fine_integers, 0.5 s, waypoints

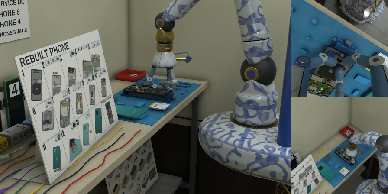R 409 -53 40, 0 0 -100, 1 100 0, 16, tips 0 -15 132, 14 8 132, -14 8 133. Base. Camera -145 1287 477, 41 -86 -31, -90 -43 0
40883,-5347,3961,-105,-31382,9,1550,0,-1509,13210,1402,824,13248,-1376,796,13273,0,0,0

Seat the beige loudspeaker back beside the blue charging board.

40881,-5349,3960,-105,-31376,10,0,0,-515,12836,75,80,12561,-24,-8,12587,18,1,0
